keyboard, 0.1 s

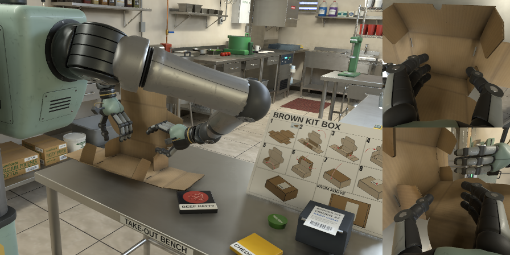R -109 428 1201, -82 33 48, -29 -94 16, 56, tips 0 -36 145, 23 38 146, 0 38 147, -23 38 147. L -263 427 1224, 19 97 -12, -85 23 47, 73, tips 0 51 145, 23 -43 147, 0 -40 147, -23 -40 147. Base. Camera 546, 1 30 96, 100 -5 0

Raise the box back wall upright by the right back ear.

R> a1 z25 thumb 0 -2 0 L> a13 r12 s5 k4 q1 l5 x15 thumb 0 -2 0 index 0 2 0 middle 0 -4 0 ring 0 -3 0
